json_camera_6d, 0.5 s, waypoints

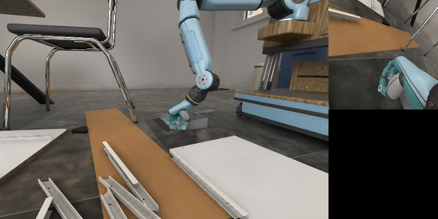R 54 89 714, 0 98 21, -91 -9 41, 0, tips 17 37 106, 19 54 107, 7 43 67, -10 41 60, -22 41 54. Camera 262, 0 -98 -21
{"arm": {"position": [0.054, 0.089, 0.714], "rotation": [-0.418, 0.191, -0.888, -0.909, -0.086, 0.409], "gripper": 0.000, "thumb": [0.017, 0.037, 0.106], "index": [0.019, 0.054, 0.107], "middle": [0.007, 0.043, 0.067], "ring": [-0.010, 0.041, 0.060], "little": [-0.022, 0.041, 0.054]}}

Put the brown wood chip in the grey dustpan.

{"arm": {"position": [0.059, 0.030, 0.741], "rotation": [-0.532, 0.177, -0.828, -0.847, -0.110, 0.521], "gripper": 0.000, "thumb": [0.017, 0.039, 0.104], "index": [0.019, 0.052, 0.106], "middle": [0.007, 0.043, 0.067], "ring": [-0.010, 0.041, 0.060], "little": [-0.021, 0.040, 0.054]}}
